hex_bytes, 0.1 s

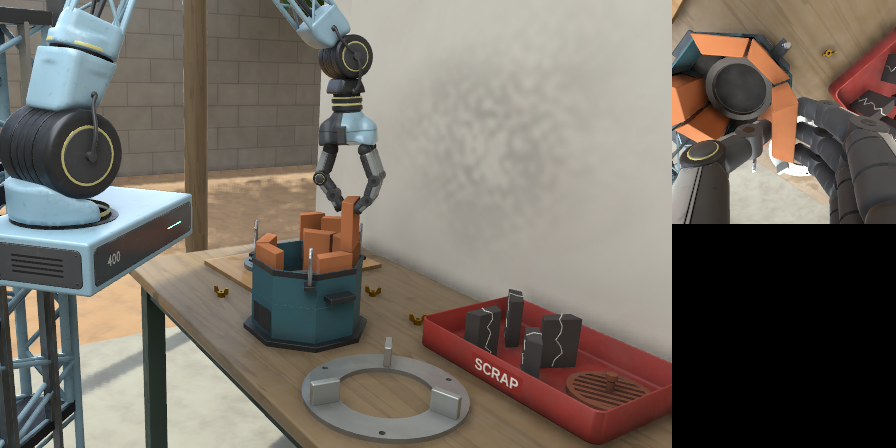R 44 296 1294, 9 100 -4, 97 -10 -23, 20, tips 0 -23 176, 30 19 178, 0 20 178, -30 21 178. Base. Camera 576, 1 26 97, 100 -5 0

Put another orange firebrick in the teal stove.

7FF7F58AA7EC7FD801F74800800800800800800800800800800800800800800800
